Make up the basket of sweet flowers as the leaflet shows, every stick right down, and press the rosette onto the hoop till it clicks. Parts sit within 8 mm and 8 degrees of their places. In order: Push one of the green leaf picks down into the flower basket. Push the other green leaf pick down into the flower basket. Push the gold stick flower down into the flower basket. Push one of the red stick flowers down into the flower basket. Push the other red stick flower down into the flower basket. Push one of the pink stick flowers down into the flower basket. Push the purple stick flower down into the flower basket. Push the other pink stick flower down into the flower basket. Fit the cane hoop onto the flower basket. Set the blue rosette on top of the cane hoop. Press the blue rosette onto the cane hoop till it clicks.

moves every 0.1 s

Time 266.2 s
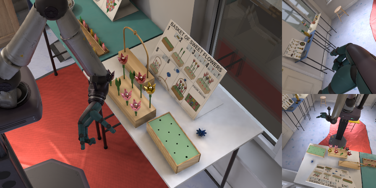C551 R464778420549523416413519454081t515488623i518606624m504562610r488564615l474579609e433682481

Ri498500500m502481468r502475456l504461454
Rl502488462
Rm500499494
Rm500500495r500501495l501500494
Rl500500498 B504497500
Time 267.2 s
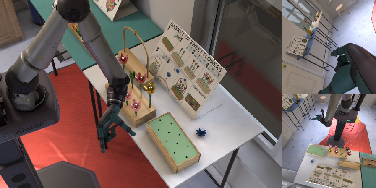C551 R482778417549523416413519454072t515488623i516605624m506544574r490540567l478539560e450682478

B545468500
B539473501
B531479501
B519487500
hold
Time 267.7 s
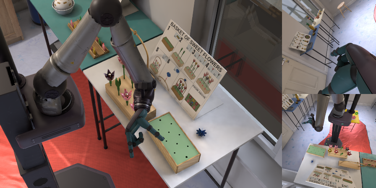C551 R507778412549523416413519454072t515488623i516605624m506544574r490540567l478539560e473682473

hold
hold
hold
hold
hold
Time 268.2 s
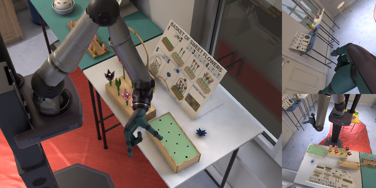C551 R505778413549523416413519454072t515488623i516605624m506544574r490540567l478539560e473682474

hold
hold
R496500501502502497500t500506502i499494502
R494501504504504493500t500512501i499489501
R488505508509508486500i500488501
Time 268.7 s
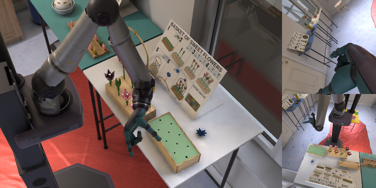C551 R504778413548523415413524457059t515496625i515597626m506544574r490540567l478539560e473682473

R482508513513512480500t500511500i500489500
R478513518517517475500t500511500i500489500
R476516523519520473500t500513500i500488500
R477519528519522472500t500512500i500488500
R478521532519523472500t500511500i500488500
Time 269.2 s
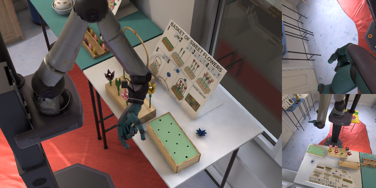C551 R495785422535529411422561488033t515513624i515579625m506544574r490540567l478539560e465676471

R480522535519524473500t500510500i500488500
R481521537519525474500t500509500i500488500
R483521540519526475500t500509500i500492500
R484520542519527475500t500510500i500494500
R486519545519528476500t500504499i500494499r500500499
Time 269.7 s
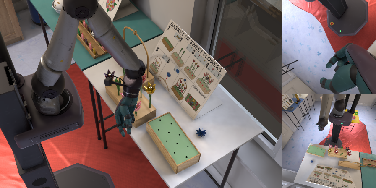C551 R487794439516543411453582532012t515527625i515566626m506543574r490540567l478539560e457672469

R488517546519529477500t501518494i503479493m500500498r500500497l501500498
R490515548519530479500t500506498i501493498m501500500r500500499l501500500
R491514549519531480500t501517495i502486495m500500498r500500498l500500498
R492512550519532481500t500495502i499507503m500500501r500500501l500500501
R493511550519532482500t501506498i501495498m500500498r500500499l500500499
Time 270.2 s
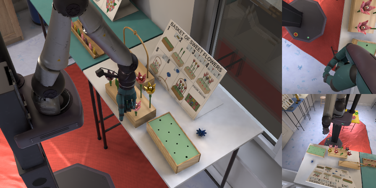C551 R482801459495564423499577564000t516538622i517554623m506543573r490540565l479539559e451669468

R495508551519533483500t499491503i498511503m500500502r500500501l500500501
R496507550519533485500m500500501r500500501
R497504550519534486500
R496503549519535488500
R497501548519535489500
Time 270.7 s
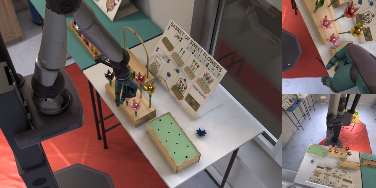C551 R480804482479584450546554570007t515531624i515562625m506544574r490540566l478539559e445667469

R497501547519535490500
R497500545518536491500
R496499543518536492500
R496498541518537493500
R495498539518537494500
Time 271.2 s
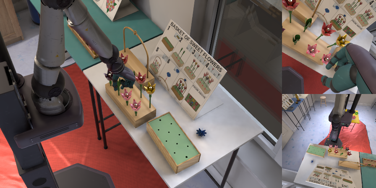C551 R478805502473595486583531547008t515530624i515563625m506544574r490540566l478539559e441667473

R494499536518537494500
R493500533517537495500
R492502529516537495500
R491503526515538495500
R489505522514538495500
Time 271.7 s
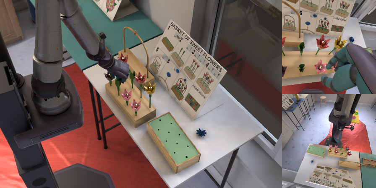C551 R476806516482596521598518503008t515530624i515563625m506544574r490540566l478539559e433668486

R488507518513538494500
R488509515513538492500
R487510512512538490500
R487509509512538488500
R486509506511537485500
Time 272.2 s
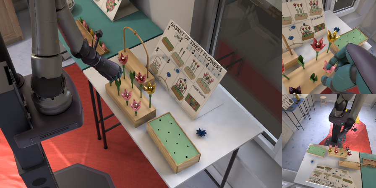C551 R472809524512590541588510454008t515530624i515563625m506544574r490540566l478539559e423675503

R485507504512535483500
R484506503512534481500
R482505502513532479500
R480505501514530478500
R479506500513527478500
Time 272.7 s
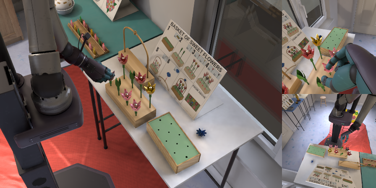C551 R467811526555573541559501420008t515530624i515563625m506544574r490540566l478539559e410687519

R480506499511522481500
R483506498508516485500
R488505497506511490500
R494504498503506494500
hold
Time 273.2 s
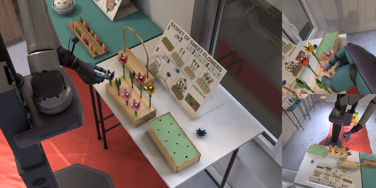C551 R462812525574558535543500410008t515530624i515563625m506544574r490540566l478539559e401698527

hold
R500500499
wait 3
R500499499
hold
hold
R502506499
R503515500
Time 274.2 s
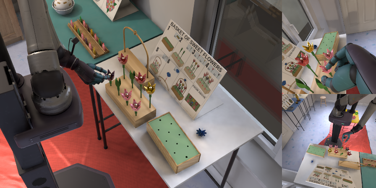C551 R462813525574557535542500409008t515530624i515563625m506544574r490540566l478539559e401699528

R506532501e494533521
R508547503e493549528
R510560505e495562532
R512565506e498568530
R513563506e502565525
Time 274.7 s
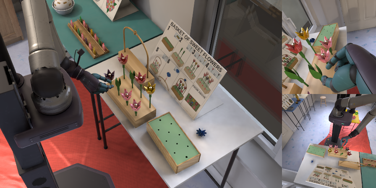C551 R466834528575557535542500409008t515530624i515563625m506544574r490540566l478539559e399719538

R513556505e505557519
R514544506e507545513
R515533506t500505500i500497500
R514520505
R512511503i500496500
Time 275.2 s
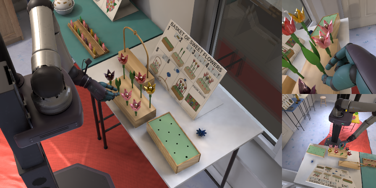C551 R472850530575557535542500409002t515534624i516560625m506544574r490540566l478539559e402738544

R508504502t500504500i500496500
Rt500504500
Rt500504500i500496500
Rt500504500i500496500
Rt500499500i500498500
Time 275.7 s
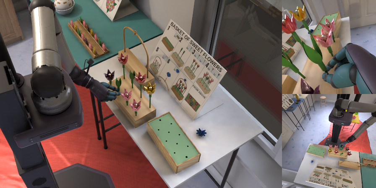C551 R473851531574557535542500409000t515538625i516556626m506544574r490540566l478539559e403739545

Rt501504498i501496498m500500499r500500499l501500499
Rm500500497r500500497l501500498
Rt501506499i501496499l501500497
R500496499t500505499m500500497r500500497
R500489498m500500497r500501498l500501498
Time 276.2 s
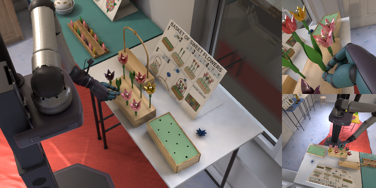C551 R473850531574557535542500409000t515539624i516556626m506544571r490540563l479539557e403738545

R500478498r500501498
R500467499
R499459498501501500500e500458490
R499453498e500453486
R496449492500503500500e501448482
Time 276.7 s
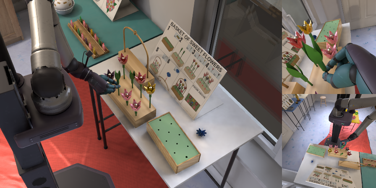C551 R473836531574557534542500409000t515539624i516556626m506544569r490541561l479540555e403725542

R491445484500506500500e504443477
R492443474500510500500e508442473
R497443464500512500500
R509449457500514500500
R522457451500515499500
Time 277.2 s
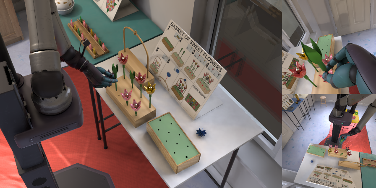C551 R472813518578558523528501404000t515539624i516556626m506544569r490541561l479540555e407701531

R535467449500516499500
R545476449500516499500
R551485451500516500500e535492496
R555493453500515500500
R557501455500515500500
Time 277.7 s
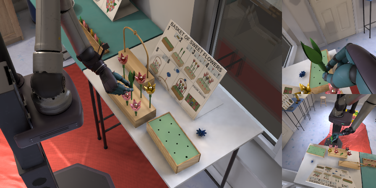C551 R492805498582558505506500400000t515539624i516556626m506544569r490541561l479540555e421694526

R559509457500514500500
R559515458500512500500
R559521459500509500500
R557526460500506500500e546542515
R555530460
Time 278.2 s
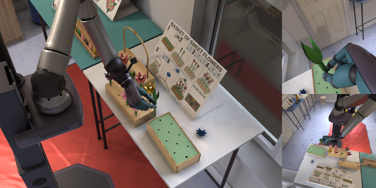C551 R515812483582558494492500400000t515539624i516556626m506544569r490541561l479540555e441705531

R552534460t501504499i500495498m500500499l500500499
R549537459
R544538462
R538536466
R528530474
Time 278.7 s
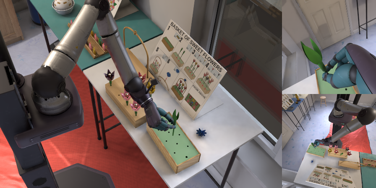C551 R536828466582557493491500400000t515538624i516556625m506544568r490541561l478540555e459728535

R517523483
R509515491
R504508495
R501504497
hold
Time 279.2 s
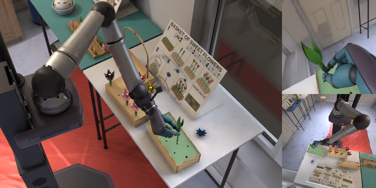C551 R540833463581558493491500400000t515538624i516556625m506544568r490541561l478540555e464736534

hold
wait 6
R499503498
R500507498e500508502
R500510499e500512502
R500510499
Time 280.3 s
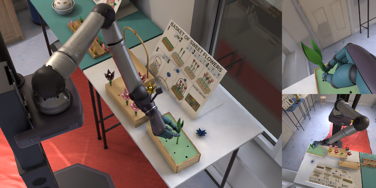C551 R540836463582557493491500400000t515538624i516556625m506544568r490541561l478540555e464738535

R499508499
hold
hold
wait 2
R500503498
R499508498
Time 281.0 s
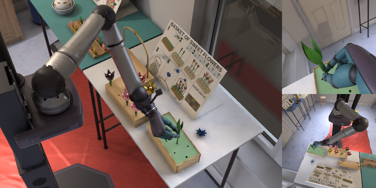C551 R540837463581558493491500400000t515538624i516556625m506544568r490541561l478540555e464741535

R499513498501500499500
R499517498
R499519498
R499520499
R499516499
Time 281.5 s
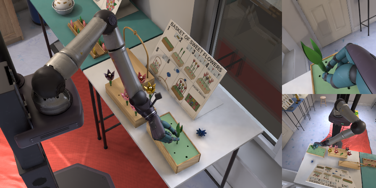C551 R540844463582557493491501400000t515538624i516556625m506544568r490541561l478540555e465747535

R499511499
R500506499
hold
hold
hold
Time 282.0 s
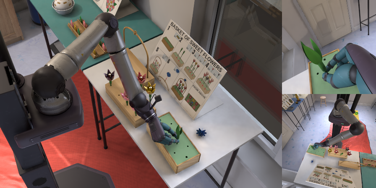C551 R540847463582557493491501400000t515538624i516556625m506544568r490541561l478540555e466749534

hold
R498500499t501502499i500498499
R497499499t499500500i500500501
R493498499t500498500i500502500
R490495500t500496500i500504500
R486488500t500492500i499507499m500500502r500500501l500500501
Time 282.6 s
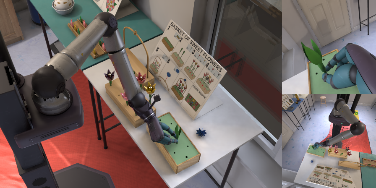C551 R538847463582557493491501400000t515536624i516557625m506544568r490541561l478540555e465749535

R484478500t500494500i499506500m500499503r500500502l501499502e483483509
R484463500m500499504l501499504
R485451500r500500502l501499503
R486444500m500500502r500500502l500500502
R487443499m500501502r500500502l500500501
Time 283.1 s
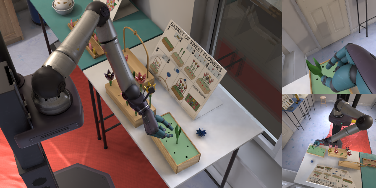C551 R533834463582557494491501400007t515531624i515563625m507543572r490541564l479539558e457736538

R490453499r500500502l500500501e483455496
R493466498e486468497
R496481499
R499491499
hold
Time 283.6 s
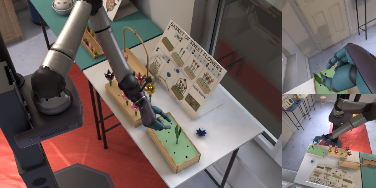C551 R529819464582557493491501400008t515530624i515563625m507544574r490541566l479539559e452723536

hold
R499499498
hold
R497499501
R494499505500499501500
R487497515500496503500
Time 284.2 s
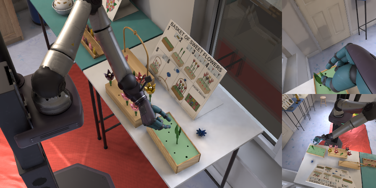C551 R529818464582557494491501400008t515530624i515563625m507544574r490541566l479539559e452722536

R479496525500493505500
R471494536501490507500
R465493544500488509500
R463492548500486510500e464460490
R462492550499484512500e465459485
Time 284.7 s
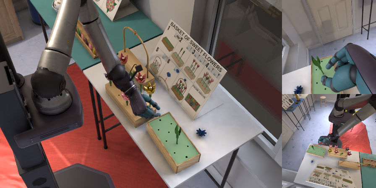C551 R517816479576565504505501400008t515530624i515563625m507544574r490541566l479539559e440710534

R462493551499483513500
R463493552498482513500
R464493553497482513500
R465493554496482513500
R465494555496482513500
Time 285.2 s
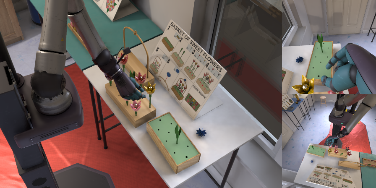C551 R501814502560578518529500404008t515530624i515563625m507544574r490541566l479539559e430693525

R465494555495482512500e491475478
R466495555495483511500e492481482
R467495555495484510500e494486486
R469496551496486509500e497490490
R473496544496489507500e498494493
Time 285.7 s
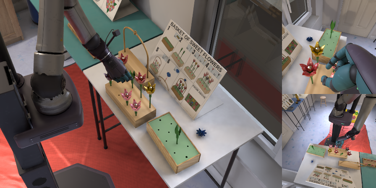C551 R487812525542588524551500414008t515530624i515563625m507544574r490541566l479539559e428685517

R479497534497492506500e498497497
R486497524498495504500e499499499
R491498514499497502500e499499500
hold
R498499502
